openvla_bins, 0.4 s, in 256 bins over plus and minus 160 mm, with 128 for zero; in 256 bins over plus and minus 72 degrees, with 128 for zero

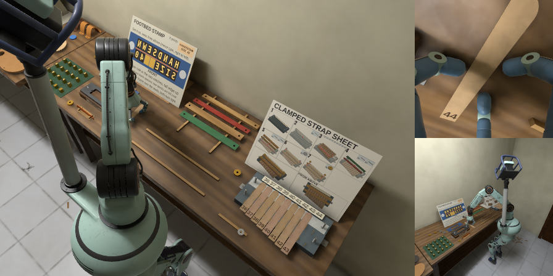R -346 -107 1519, 0 61 79, 83 44 -34, 47, tips 0 -31 133, 28 16 133, -27 16 132. Base. Camera 1954, 0 -61 -79

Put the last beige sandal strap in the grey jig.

128 128 128 128 128 128 49 128 135 128 122 124 128 134 125 128 128 128 128
